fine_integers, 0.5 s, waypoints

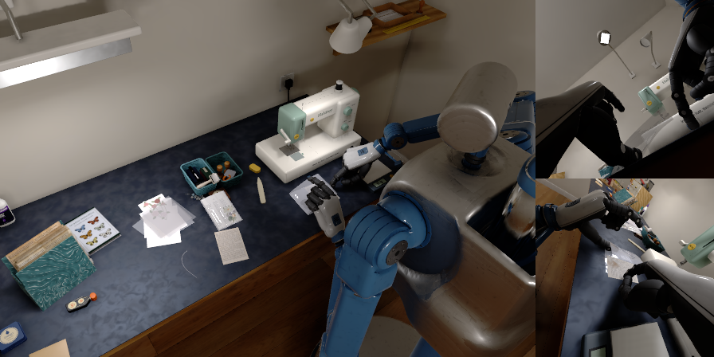R 564 -230 13, 4 5 -100, 51 86 6, 0, tips 46 110 134, 41 156 172, 8 57 91, -14 53 84, -31 54 77. L 575 -20 76, 99 0 -14, -14 0 -99, 67, tips 21 -6 177, 21 -127 178, 9 -62 106, -14 -57 94, -31 -56 84. Camera -285 831 1328, 57 -42 -70, -57 -82 3
56445,-23023,1346,8251,30007,927,0,4647,11049,13401,4141,15620,17232,750,5711,9111,-1398,5325,8365,-3106,5366,7744,57539,-2021,7595,-13176,13124,-11381,6681,2148,-639,17656,2134,-12697,17830,910,-6201,10580,-1423,-5679,9390,-3057,-5557,8445

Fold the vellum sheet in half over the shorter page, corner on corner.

56458,-24681,1433,8242,30020,893,0,4728,11093,13384,4145,15594,17242,753,5714,9104,-1408,5362,8332,-3082,5366,7744,57542,-2023,7429,-13152,13097,-11399,7183,2148,-139,17656,2140,-12704,17828,911,-6202,10592,-1434,-5673,9423,-3027,-5555,8454
